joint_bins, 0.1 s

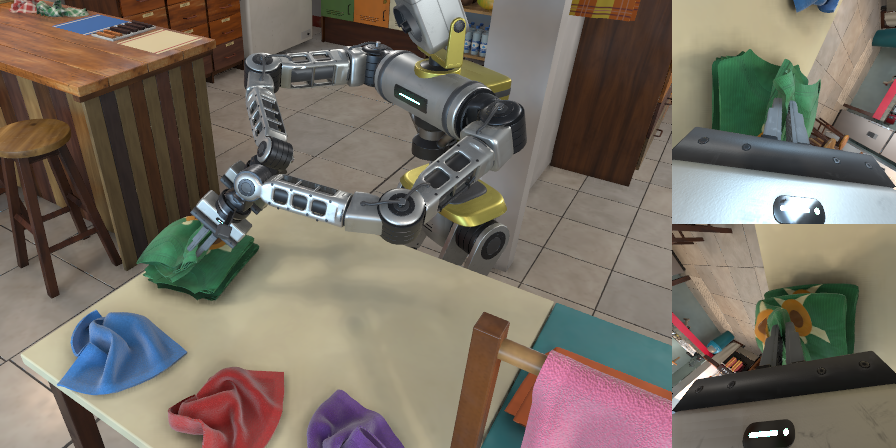R joints 93 15 -105 89 -119 94 -138, 531 -108 939, 42 -41 -81, -43 69 -58, 7. L joints 70 11 -69 67 -127 60 96, 637 -20 938, 53 -35 -77, 50 -61 62, 8. Torso joints 414. Base. Camera 901 957 1659, -44 -70 -56, -85 53 1

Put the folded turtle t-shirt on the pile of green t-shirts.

127 127 128 129 128 129 129 14 127 131 128 132 127 128 130 16 128 128 128 128
